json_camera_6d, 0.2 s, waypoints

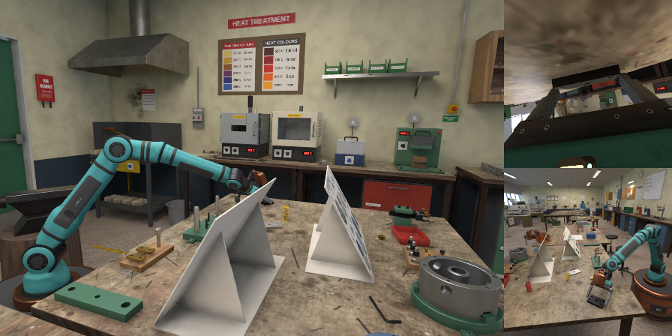R 64 167 1561, 68 51 53, -53 -15 83, 110. Base. Camera 445, 2 -99 -17
{"arm": {"position": [0.064, 0.167, 1.561], "rotation": [-0.505, 0.847, -0.168, -0.533, -0.152, 0.832], "gripper": 0.110}, "base": [0.000, 0.000, 0.000]}

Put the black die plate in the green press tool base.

{"arm": {"position": [0.066, 0.171, 1.563], "rotation": [-0.504, 0.847, -0.168, -0.533, -0.152, 0.832], "gripper": 0.110}, "base": [0.000, 0.000, 0.000]}
